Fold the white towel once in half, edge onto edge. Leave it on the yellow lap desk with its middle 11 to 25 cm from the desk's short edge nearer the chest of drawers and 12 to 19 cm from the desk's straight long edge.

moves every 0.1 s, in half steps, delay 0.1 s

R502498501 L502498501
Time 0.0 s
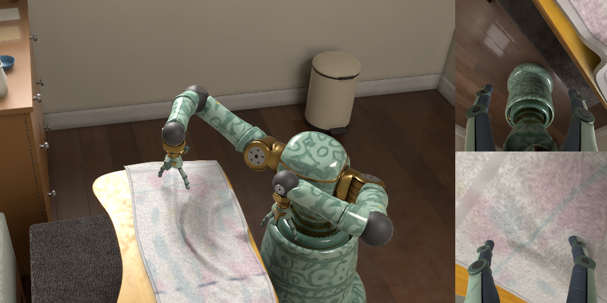C537 R477808614500600500586500450083t500451596i500549597e491775675 L552808565500600500414500550083t500550596i500451597e607775537

R504494502 L502496501
R503486503e495498497 L504486502e496502498
R503476503499500502500e492490498 L504474502e496496498
R503466503e494476499 L503466503499500502500e497484503
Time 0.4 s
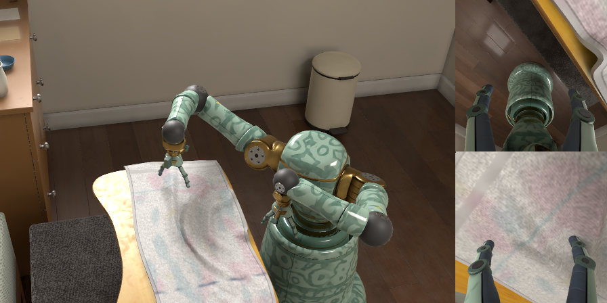C537 R477806614500600500586500450083t500450596i500549597e490774675 L552806565500600500414500550083t500550596i500451597e607774537

R503458503e496464498 L504460502e497476505
R504450502e499456497 L502450501e499470506
R504444502e502450496 L502446501e497466507
R502450501e502452496 L502452501e498468508
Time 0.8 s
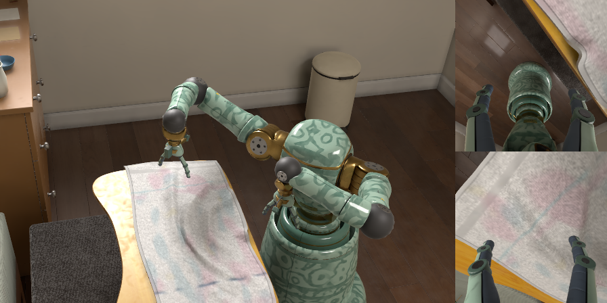C537 R477796615500600500586500450083t500450596i500549597e490767676 L552796566500600500414500550083t500550596i500451597e607769538

R502460501e501456498 L502460501e499470506
R504462502e503454499 L502462501e501470507
R503462503e503454499 L504462502e501470507
R502460501e503452499 L504460500e501468507
